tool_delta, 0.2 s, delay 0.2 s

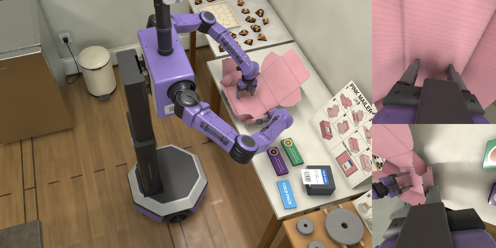R 409 1524 1109, -6 81 58, 31 57 -76, 0. L 317 1611 1342, 0 100 0, -96 0 -29, 71. Base. Camera 1626, 0 82 58, 100 1 0

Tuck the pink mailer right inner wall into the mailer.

R502501501500500500501 L488498455499500500501 B500500500
